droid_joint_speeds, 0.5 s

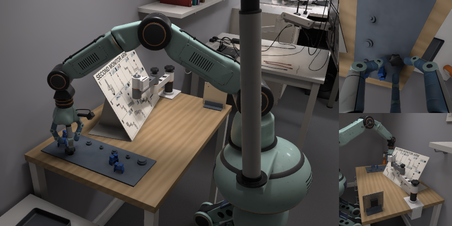R joints -24 45 71 -5 56 -53, 538 254 842, -1 0 -100, 18 98 0, 44, tips 0 -30 146, 26 15 147, -26 15 147. Torso joints 225. Base. Camera -214 1012 1529, 37 -79 -48, -89 -45 5

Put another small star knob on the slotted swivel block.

[0.00, 0.02, -0.01, 0.00, -0.02, 0.00, 0.69, 0.000, 0.000, 0.000, 0.000, 0.000, 0.000, 0.000, 0.000, 0.000, 0.000, 0.000, 0.000, 0.000]
